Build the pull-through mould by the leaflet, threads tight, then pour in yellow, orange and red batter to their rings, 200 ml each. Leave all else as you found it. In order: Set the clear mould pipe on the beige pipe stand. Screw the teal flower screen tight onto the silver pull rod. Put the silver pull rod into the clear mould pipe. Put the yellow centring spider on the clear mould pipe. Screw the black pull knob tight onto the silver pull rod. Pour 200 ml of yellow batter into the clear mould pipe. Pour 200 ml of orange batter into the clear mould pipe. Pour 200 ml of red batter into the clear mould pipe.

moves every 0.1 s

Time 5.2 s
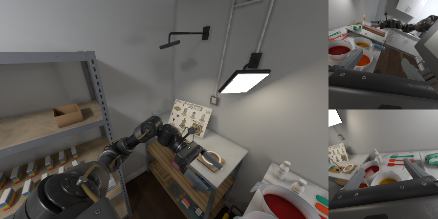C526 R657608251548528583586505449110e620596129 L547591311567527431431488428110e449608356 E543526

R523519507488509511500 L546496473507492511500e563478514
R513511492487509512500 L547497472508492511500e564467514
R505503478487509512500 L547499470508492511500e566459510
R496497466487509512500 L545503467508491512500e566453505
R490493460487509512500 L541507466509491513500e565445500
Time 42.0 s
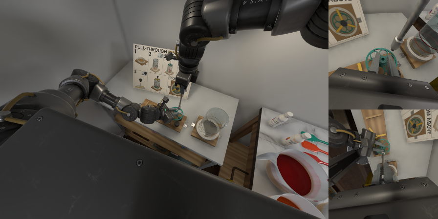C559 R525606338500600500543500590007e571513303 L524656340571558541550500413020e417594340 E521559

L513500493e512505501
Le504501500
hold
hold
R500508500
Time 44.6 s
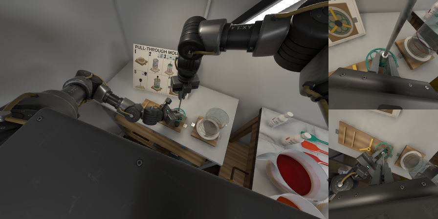C559 R525618339499600499600501508007e573528307 L526656339571558540549500413020e420596340 E521559

R500500499500552499500e499500500
R500501500500551500500e499499500
R501501500500551500500e499498500
R500500500500551500500
R500500500500552499500e499500500
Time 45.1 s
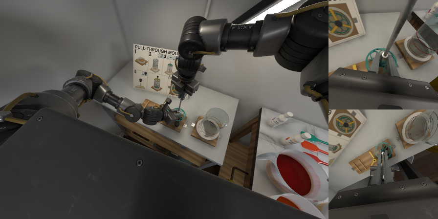C559 R525618339499600500565500424007e574528307 L526656339571558540549500413020e420596340 E521559

R500501500500552500500e499500500
R500500499500551500500e499499500
R500500499500551500500e500500500
R501500500500551500500e499499500
R500501500500551500500e501501500
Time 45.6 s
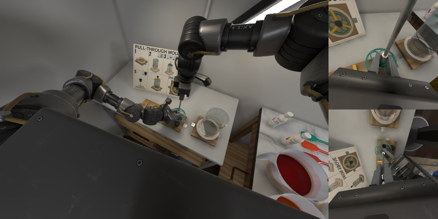C559 R525618339499600500476500403007e574528307 L526656339571558540549500413020e420596340 E521559

R500501500500551500500e499500500
R500501500500552500500e501501500
R500500499500551500500e500500500
R500500499500551500500e500503501
R500501499499548500511
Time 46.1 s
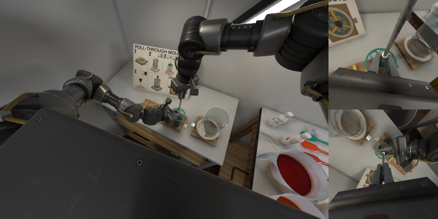C559 R525618339500600500408500462007e574528307 L526656339571558540549500413020e420596340 E521559

R500501500499531500500
R500501500500511500500
hold
R500500499500496500500
R500499499500479500500
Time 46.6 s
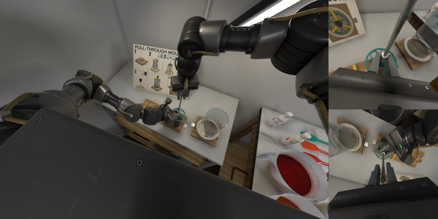C559 R525618339500600500401500487018e574530308 L526656339571558540549500413020e420596340 E521559

R500499500500460500500e496489498
R500500500500450500500
R500500500500449500500e495486497
R500500500500449501500
R501499499500449500500
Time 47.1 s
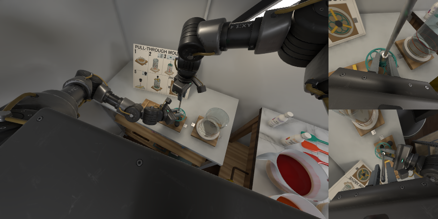C559 R525618339499600499444499417018e572524307 L526656339571558540549500413020e420596340 E521559

R501500499500448500500e493485496
R500500500500449500500
R500500500501449501500
R500499499501449501500
R501499500500449500500e496494498
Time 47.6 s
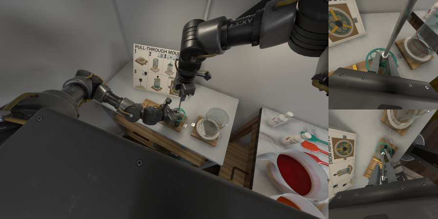C559 R525618339499600500534500406018e569517305 L526656339571558540549500413020e420596340 E521559

R500500500500448500500e497499500
R500500500500449500500e499499500
R500500500501449500500e501500500
R500500500501449500500e500500500
R500500499500449500500e500501500
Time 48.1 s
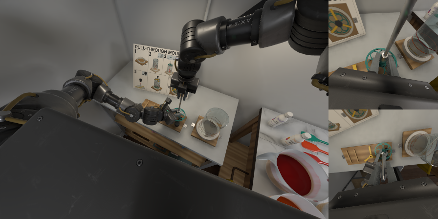C559 R525618339500600500596500472018e568517305 L526656339571558540549500413020e420596340 E521559

R500499499500449500500e501501500
R500500500500448500500
R500500500500448500500e501500500
R500499500500449500500e502502501
R500499500500449501500e503500500
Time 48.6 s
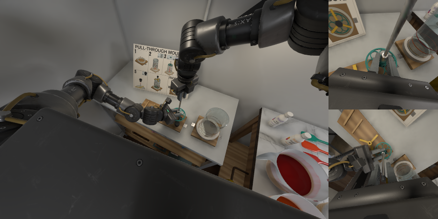C559 R525618339500600500579500562018e568517305 L526656339571558540549500413020e420596340 E521559

R501500500500452500500
R501500499500470500500
R500500499500488500500
hold
R500500500500500500482
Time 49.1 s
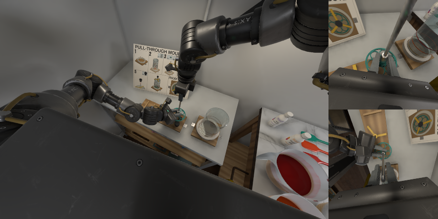C559 R525618339500600500542500591018e567516304 L526656339571558540549500413020e420596340 E521559

hold
hold
hold
hold
hold
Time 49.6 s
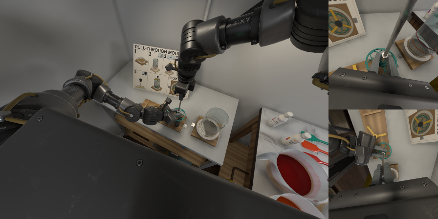C559 R525618339500600500543500590007e567516304 L526656339571558540549500413020e420596340 E521559

R500500500500523500500
R500500500500546500500
R501500500501556500500
R501500500501556500500
R500500500500556500500
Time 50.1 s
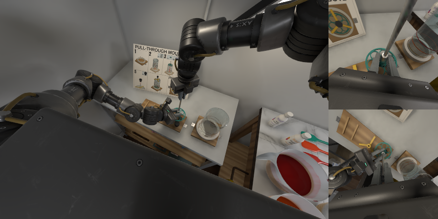C559 R525618339500600500596500529007e571521306 L526656339571558540549500413020e420596340 E521559

R500500500500556499500
R500500500500556499500
R500500500500556499500
R501500500500556499500e501505501
R501500500500556499500e499500500
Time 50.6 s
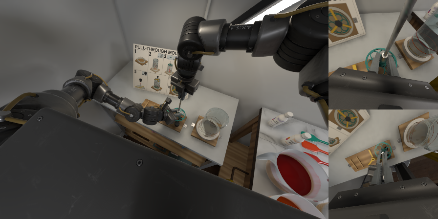C559 R525618339500600499574500433007e573528307 L526656339571558540549500413020e420596340 E521559

R501500499500556499500e498498500
R500500499500556498500e498499500
R500500499500556498500e496499500
R501500500500556499500e498500500
R501500500500556499500e499500500
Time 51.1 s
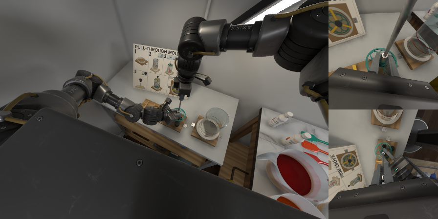C559 R525618339499600500481499402007e574528307 L527656339571558540549500413020e420596340 E521559

R501500499499556499500e498499500
R501500499499556499500e498500500
R500500499499556499500e498500500
R500500499499557499500e499500500
R500500499499553499511
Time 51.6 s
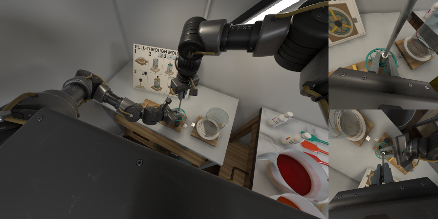C559 R525618339499600500406499465007e574528307 L526656339571558540549500413020e420596340 E521559

R500500499499533499500
R501500499499512500500
hold
R500500499500497500500
R499499499500479500500
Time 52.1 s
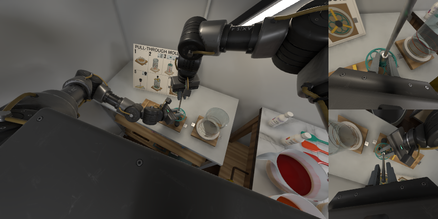C559 R525618339500600499402499480018e574530308 L526656339571558540549500413020e420596340 E521559

R500499500500460500500
R500500500500450500500e493487498
R500500500500448500500
R500499500500448500500
R500499500500449500500e494485496
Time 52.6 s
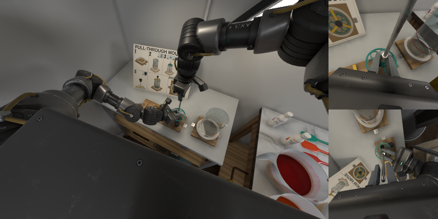C559 R525619339500600499456499410018e571524307 L526656339571558540549500413020e420596340 E521559

R500500499500449501500
R500500499500449501500
R500499500500448500500
R500500500500449500500
R500500500500448500500e496494498
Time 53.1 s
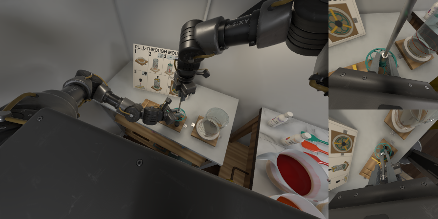C559 R525618339501600499546499411018e567518305 L526656339571558540549500413020e420596340 E521559

R500500499500448501500e501500500
R501499500500448501500e502500500
R501500500500449500500e501500500
R500500500501449500500e501500500
R499500500500449500500e501498499
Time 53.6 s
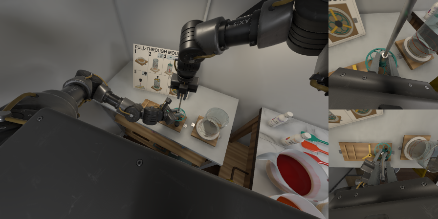C559 R525619339500600500599500486018e568517305 L526656339571558540549500413020e420596340 E521559

R500499500500449500500e502501500
R500500500500449500500
R500500499500448501500e502500500
R500499499500449501500e502500500
R500500500500449500500e502500500
